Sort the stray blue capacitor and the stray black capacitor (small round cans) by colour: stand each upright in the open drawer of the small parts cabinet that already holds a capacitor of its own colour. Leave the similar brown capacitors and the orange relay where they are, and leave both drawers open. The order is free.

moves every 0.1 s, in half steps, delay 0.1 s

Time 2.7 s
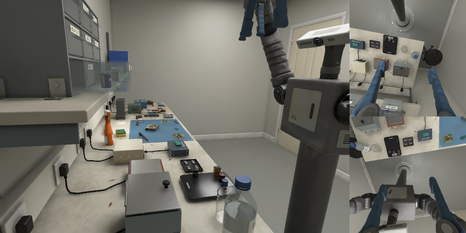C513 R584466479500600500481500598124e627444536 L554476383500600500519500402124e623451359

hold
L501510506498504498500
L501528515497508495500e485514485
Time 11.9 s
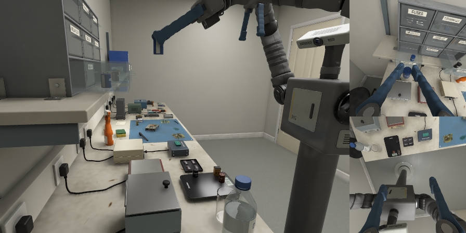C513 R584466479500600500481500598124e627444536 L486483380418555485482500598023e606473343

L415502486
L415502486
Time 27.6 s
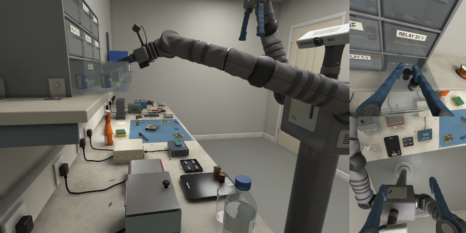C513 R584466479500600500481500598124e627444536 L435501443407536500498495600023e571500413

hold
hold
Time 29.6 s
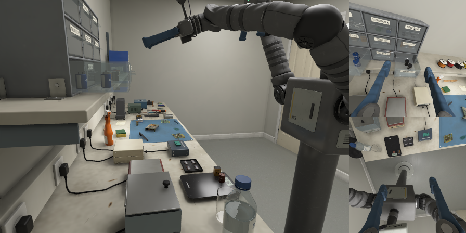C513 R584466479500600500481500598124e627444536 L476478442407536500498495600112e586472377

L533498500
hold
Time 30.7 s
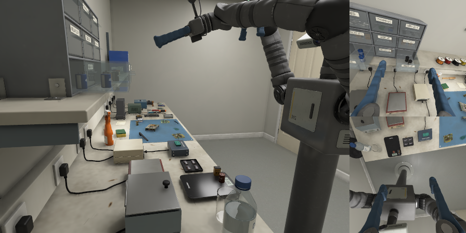C513 R584466479500600500481500598124e627444536 L483477442407536500498494600124e590469374

done
